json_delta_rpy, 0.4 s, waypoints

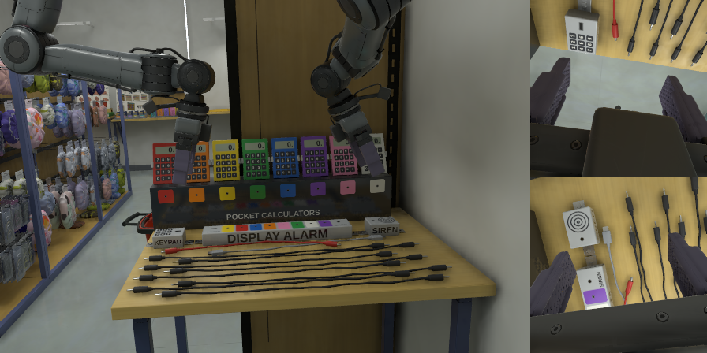R 483 -148 991, 32 -25 -91, -62 -79 0, 94. L 161 106 989, -16 13 -98, -62 -79 0, 94. Base. Camera -306 -734 1185, 62 75 -22, 76 -65 -4

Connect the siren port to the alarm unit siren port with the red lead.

{"right": {"position": {"x": -0.2, "y": 0.1, "z": -57.9}}, "left": {"position": {"x": 0.2, "y": -0.1, "z": -58.4}}, "base": {"forward": -0.1, "left": 0.0, "turn_left": 0.0}}
